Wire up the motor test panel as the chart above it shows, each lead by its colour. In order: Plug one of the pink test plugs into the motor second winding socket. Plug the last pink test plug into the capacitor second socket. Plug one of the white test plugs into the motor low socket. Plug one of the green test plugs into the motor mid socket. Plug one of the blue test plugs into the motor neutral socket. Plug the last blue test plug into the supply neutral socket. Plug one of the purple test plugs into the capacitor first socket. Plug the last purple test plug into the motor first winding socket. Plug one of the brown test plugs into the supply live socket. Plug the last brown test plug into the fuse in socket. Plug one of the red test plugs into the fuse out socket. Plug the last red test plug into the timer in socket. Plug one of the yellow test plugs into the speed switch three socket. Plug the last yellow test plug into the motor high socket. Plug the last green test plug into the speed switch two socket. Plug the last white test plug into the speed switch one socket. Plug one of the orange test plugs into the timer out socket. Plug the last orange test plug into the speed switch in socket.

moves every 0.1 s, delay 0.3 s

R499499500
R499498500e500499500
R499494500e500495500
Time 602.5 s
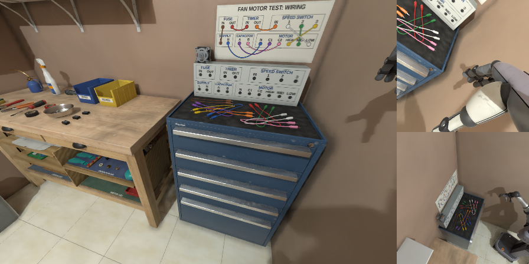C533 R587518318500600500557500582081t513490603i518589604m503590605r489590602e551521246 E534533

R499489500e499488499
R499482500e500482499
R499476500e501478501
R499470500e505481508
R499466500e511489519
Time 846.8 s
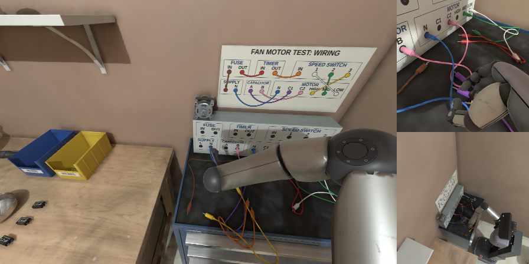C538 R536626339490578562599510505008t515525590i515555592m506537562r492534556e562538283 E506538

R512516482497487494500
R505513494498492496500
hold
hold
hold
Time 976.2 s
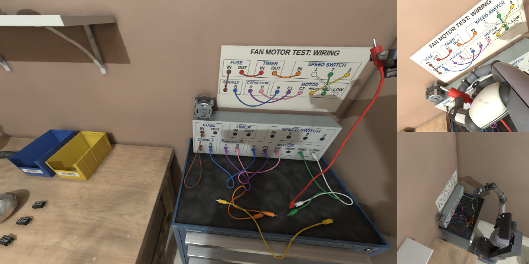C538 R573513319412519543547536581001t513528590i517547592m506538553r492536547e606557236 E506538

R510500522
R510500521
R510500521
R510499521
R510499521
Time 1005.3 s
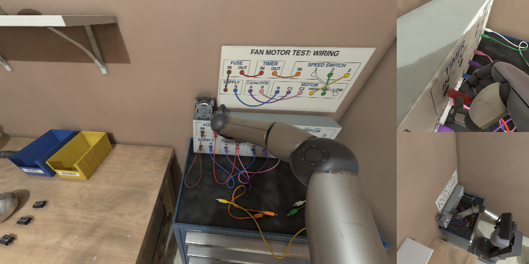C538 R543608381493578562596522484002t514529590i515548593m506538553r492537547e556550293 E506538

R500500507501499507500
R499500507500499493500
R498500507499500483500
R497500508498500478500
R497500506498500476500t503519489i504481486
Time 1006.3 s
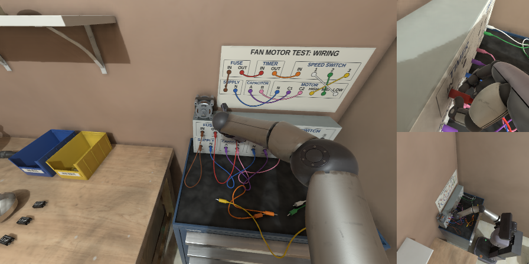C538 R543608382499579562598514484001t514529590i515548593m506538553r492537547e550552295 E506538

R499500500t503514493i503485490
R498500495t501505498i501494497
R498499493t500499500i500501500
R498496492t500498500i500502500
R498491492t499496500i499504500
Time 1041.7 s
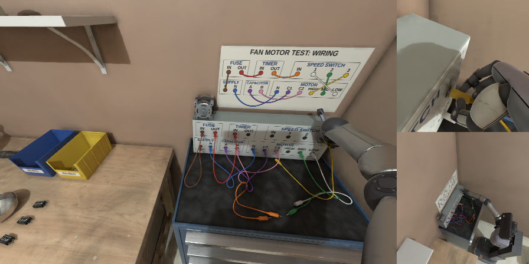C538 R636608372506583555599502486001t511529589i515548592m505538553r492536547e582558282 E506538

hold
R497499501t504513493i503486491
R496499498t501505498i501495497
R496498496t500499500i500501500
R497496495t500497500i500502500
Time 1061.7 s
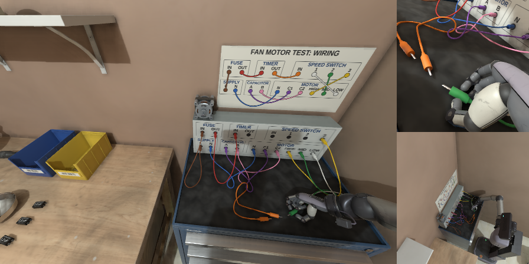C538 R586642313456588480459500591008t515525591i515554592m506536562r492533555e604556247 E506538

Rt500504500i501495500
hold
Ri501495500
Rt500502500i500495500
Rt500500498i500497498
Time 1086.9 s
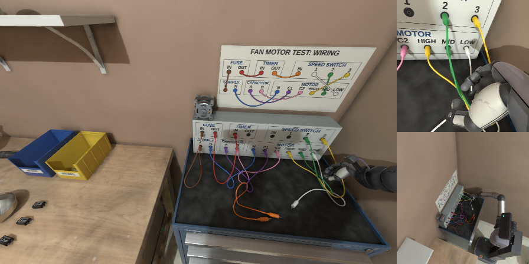C538 R614617333451584525561512578009t514524591i514555592m505537562r492534556e598542243 E506538

R494514489503476499500
R493514490503476499500
R493513490503476499500
R492513491503476499500
R491513492502476499500
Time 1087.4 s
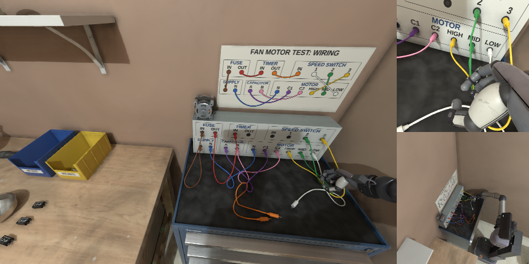C538 R612623329447584512531506595009t514524591i514555592m505537562r492534556e605555238 E506538

R490512493502476500500
R490512494502476500500
R489512495502476500500
R488511496502477500500
R490507497501483500500
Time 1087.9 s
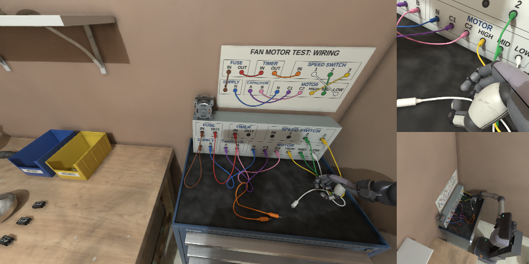C538 R609628325447585498500502600009t514524591i514555592m505537562r492534556e607562241 E506538

hold
hold
hold
hold
hold
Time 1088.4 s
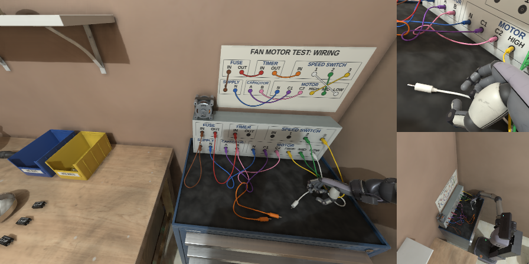C538 R606632323449585485472500596009t514524591i514555592m505537562r492534556e606566248 E506538

R493502499500495500500
R486504499500490500500
R481506499500487501500
R479506499500485501500
R479506499500485501500
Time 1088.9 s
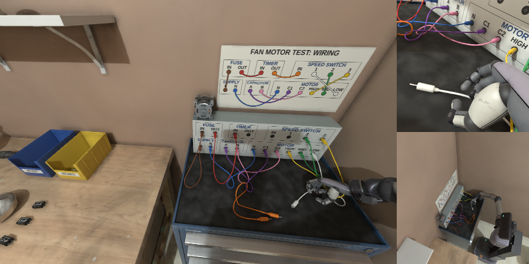C538 R604633323450585482467500594009t514524591i514555592m505537562r492534556e605566250 E506538

R479506498499485501500
R478507498499485501500
R479507498499486501500
R484509498500490500500
R490511497
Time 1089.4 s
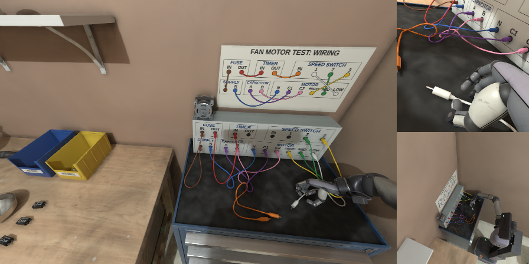C538 R596636322454584471448500585009t514524591i514555592m505537562r492534556e603567256 E506538

R494511497500498500500
R496510497
R497508498
R498507498
R498504499
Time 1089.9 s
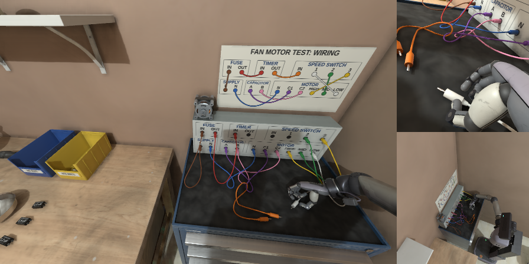C538 R592641321456584467440500580009t514524591i514555592m505537562r492534556e602568259 E506538

hold
hold
hold
Rt500504500i500496500
Ri500495500
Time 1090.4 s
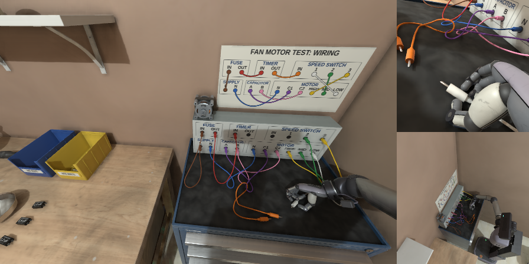C538 R591642321456584467440500580009t514524591i514555592m505537562r492534556e602569260 E506538

hold
Rt500502500i501495500
Rt500502500i501495500
Rt500500499i501497499
Rt501507496i502492495m500500498r500500498
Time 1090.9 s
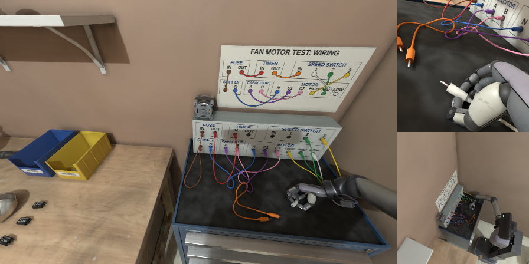C538 R591642321456584467440500580004t515527591i515551592m505537562r492534556e602569260 E506538

Rt501512493i502488492m500500497
R499499499t501508497i501492496r500500497
R499496499t501506498i500494498m500500497
R499492499t501505498r500500498
R499486500t500506498m500500497r500500498
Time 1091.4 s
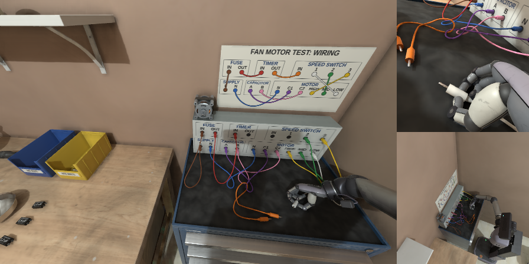C538 R591643321456584467440500580001t514528590i517547591m505537559r492534554e602569260 E506538

R499482500r500500498
R499477500
R499476499m500500498r500500498
R499481499
hold
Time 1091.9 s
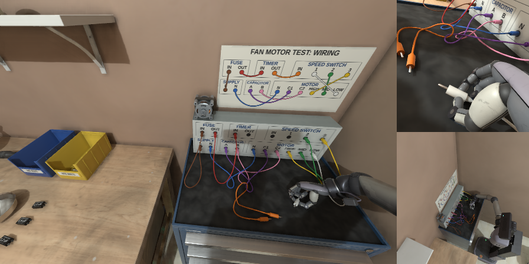C538 R592637321456584467440500580002t514528590i516548592m505537556r492534551e602566258 E506538

Ri501493496m500501498r500501498
hold
hold
R497493499504504505500
R496488497508508511500t502507497r500501499
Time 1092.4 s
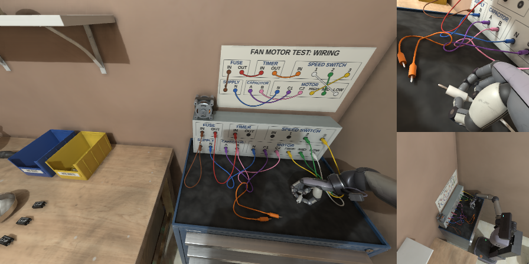C538 R592633320456584467440500580002t514528590i517548592m505538553r492534548e603564256 E506538

R495483496512512515500
R495481496513514516500
R495479497513515516500
R495477498511516516500
R496473500507517514500
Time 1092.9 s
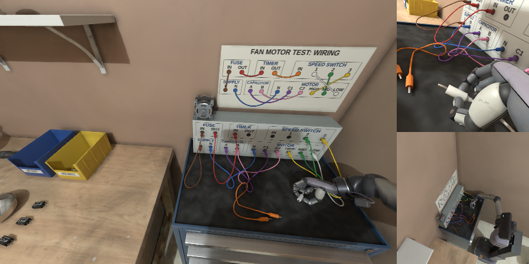C538 R590629320444580479448486585002t514528590i517548592m505538553r492536547e605566250 E506538

R497470502502518512500
R499471506494517508500
R501474509487515505500t501508497i500492496r500501500
R503479511482514503500t501509496i500491495
R504483512481515502500t501511495i501489494
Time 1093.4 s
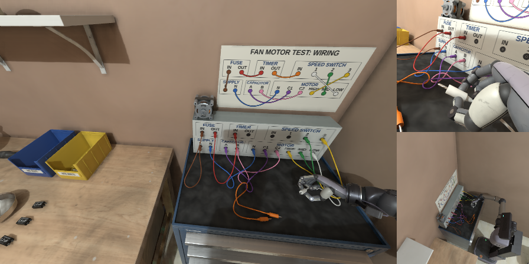C538 R589618321427569503475469592002t514528590i517548592m505538553r492536547e609576232 E506538

R504486511483517501500t501507497i501493496
R504487510484519500500
R503489509486520500500
R503490509487522500500
R502492508489522500500t502509496i502491495
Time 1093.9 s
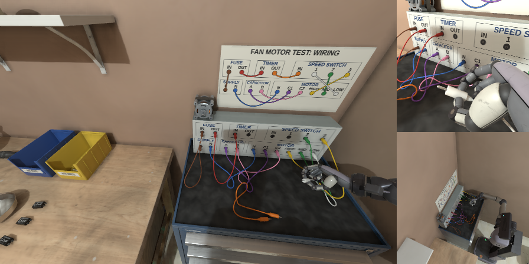C538 R591610326425566504500493600002t514528590i515547592m505538553r492537547e609580228 E506538

R502493508490523500500t501506497i501493496
R502494508491523500500
R502494508491523501500
R501495508491524501500
R501495508492524501500
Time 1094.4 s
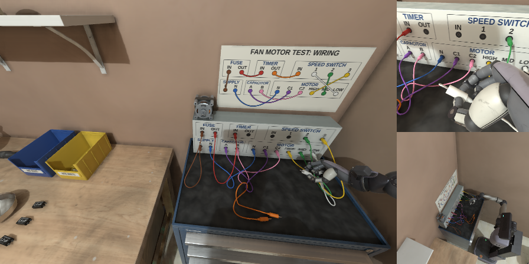C538 R592607329428568515528509596002t514528590i515547592m505538553r492537547e609583227 E506538

R500496508492524501500
R501496508493524501500
R501497508493524502500
R501496508493524502500
R500496509493524502500
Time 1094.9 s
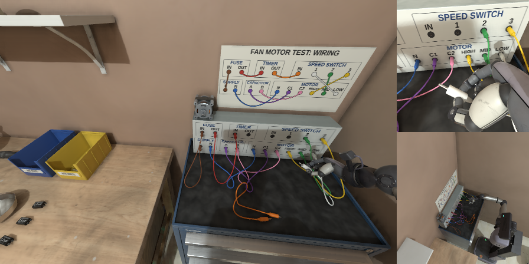C538 R593605333434569530557520579002t514528590i515547592m505538553r492537547e609582226 E506538

R500497510494524502500
R500498511494524503500
R501499512494524504500
R501499513493524504500
R501500516493524504500
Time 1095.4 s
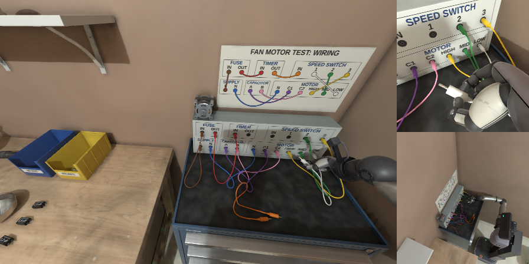C538 R594604337445571544580529553002t514528590i515547592m505538553r492537547e609576230 E506538

R501501518493523505500
R502502522493523506500
R503504527493523506500
R504506533492522507500
R503508535493517506500t501508497i502492496
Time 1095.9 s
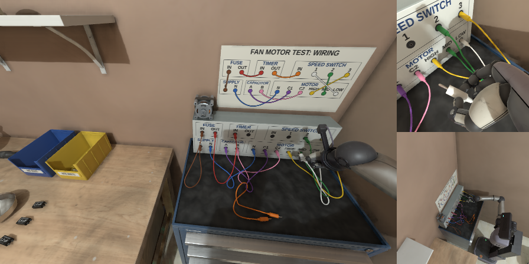C538 R596605345458573554590540517002t514528590i515547592m505538553r492537547e606561243 E506538

R502508534494512506500t501510496i502491495
R500506523t501511495i502490494
Rt502512494i502489493
R500500502500501500500t503513494i502487492
Rt502509496i502491495
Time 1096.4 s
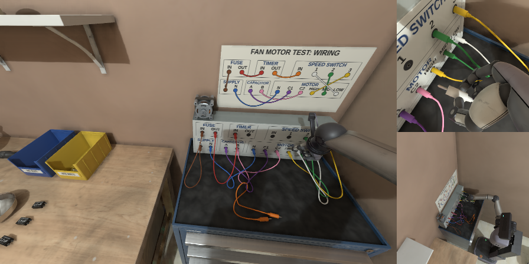C538 R598608357464575556588548493002t513528590i516547592m505538553r492537547e599554258 E506538

Rt502506498i502494497
R498499500
hold
Ri500493496
R499499499
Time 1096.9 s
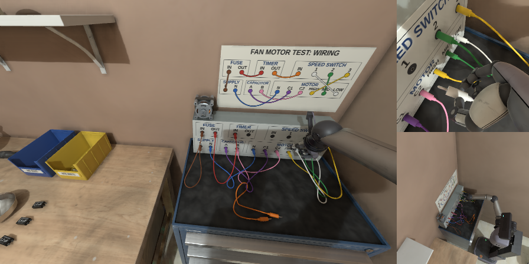C538 R598609359464575556587548491002t513528590i517548592m505538553r492537547e597553262 E506538

R500499501500502500500
R500501508499506499500
R500503516498511499500
R500504522497514498500
R500504523498514498500e478503531
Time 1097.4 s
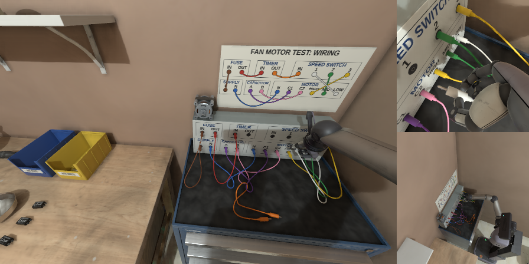C538 R598609360465575557587548490002t513528590i516547592m505538553r492537547e596553262 E506538

R500502519499510498500t502507497e483506524
R500501514t502508497i500492496
R500500509t502507497i500493496
R499499506
R499499503
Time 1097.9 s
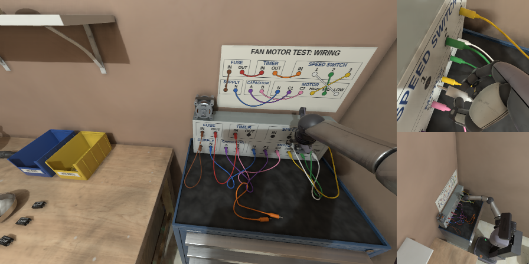C538 R599611368476577559585546474002t513528590i516547592m505538553r492537547e589553272 E506538

R499498502
R499497501
R499497501
R499496500
R498496500
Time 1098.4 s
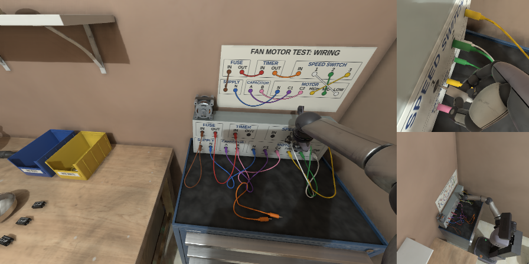C538 R600611370477577559585546474002t514528590i515548592m505538553r492537547e587555276 E506538

R498496500
R498496500
R499496500
R499496500
R499498501
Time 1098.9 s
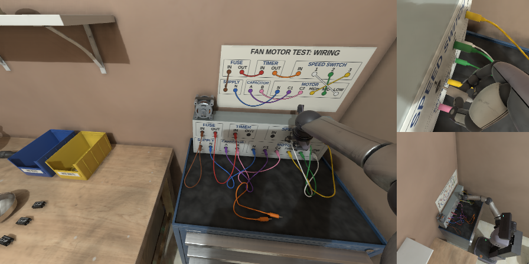C538 R599610371477577559585546474002t513528590i515548592m505538553r492537547e586554276 E506538

hold
hold
hold
hold
hold
